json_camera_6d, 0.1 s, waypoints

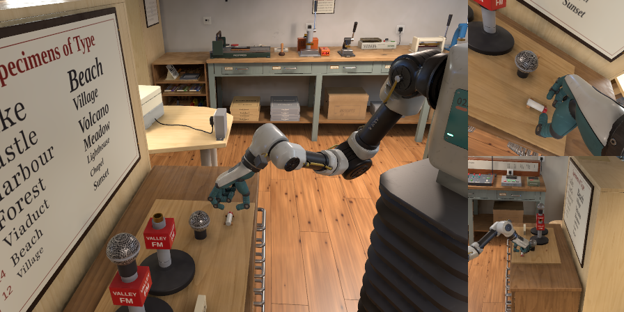R -11 149 955, 1 96 29, -99 -2 11, 19, tips 16 23 107, 17 69 108, 6 44 74, -10 40 66, -21 39 59. Base. Camera 597, -3 -89 -45
{"arm": {"position": [-0.011, 0.149, 0.955], "rotation": [-0.113, 0.286, -0.951, -0.994, -0.023, 0.111], "gripper": 0.019, "thumb": [0.016, 0.023, 0.107], "index": [0.017, 0.069, 0.108], "middle": [0.006, 0.044, 0.074], "ring": [-0.010, 0.040, 0.066], "little": [-0.021, 0.039, 0.059]}, "base": [0.000, 0.000, 0.000]}

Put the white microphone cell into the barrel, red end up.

{"arm": {"position": [-0.011, 0.150, 0.955], "rotation": [-0.111, 0.287, -0.951, -0.994, -0.023, 0.109], "gripper": 0.016, "thumb": [0.017, 0.026, 0.107], "index": [0.018, 0.068, 0.108], "middle": [0.006, 0.044, 0.074], "ring": [-0.010, 0.040, 0.066], "little": [-0.021, 0.039, 0.059]}, "base": [0.000, 0.000, 0.000]}
